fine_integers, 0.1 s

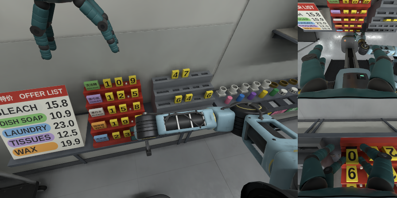R 411 -49 865, 39 0 -92, 0 100 0, 59, tips 18 -38 131, 19 37 131, -19 34 131, -19 -9 132. L 418 68 1289, 0 0 -100, 0 -100 0, 112, tips 19 66 131, 19 -66 131, -19 -66 131, -19 66 131. Base. Head -11 49. Camera 130 -16 1421, 65 -13 -75, -20 -98 0
41089,-4876,86456,-30,27405,10,5881,1846,-3776,13104,1857,3725,13116,-1857,3406,13137,-1857,-916,13174,41827,6849,128943,31413,27,-5,11170,1857,6609,13105,1857,-6608,13104,-1857,-6608,13104,-1857,6613,13102,0,0,0,-2006,8489

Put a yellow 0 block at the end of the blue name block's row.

41085,-4867,85706,-23,27407,24,5947,1846,-3836,13103,1857,3776,13072,-1857,2033,12912,-1857,256,12637,41822,6838,128943,31415,27,-6,11170,1857,6609,13105,1857,-6608,13104,-1857,-6608,13104,-1857,6613,13102,-3,9,2,-2002,8468
